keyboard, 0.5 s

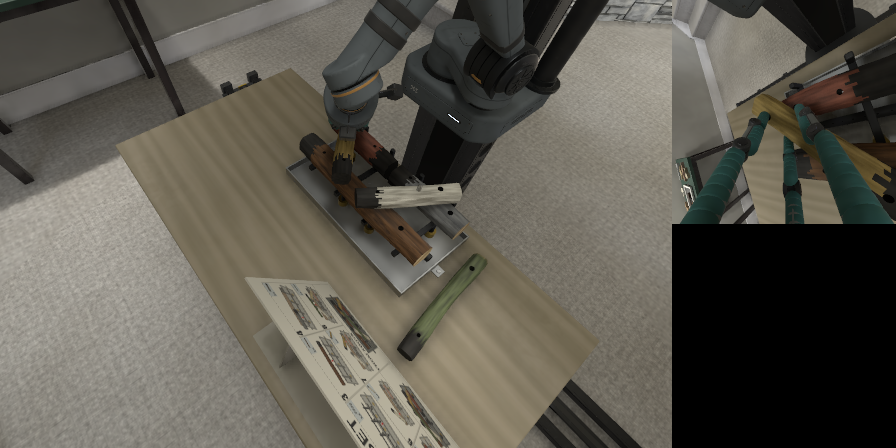R 50 556 618, 5 80 59, 83 30 -47, 47. Base. Camera 714, 3 86 51, 100 -4 0

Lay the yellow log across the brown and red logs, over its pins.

> f1 z23
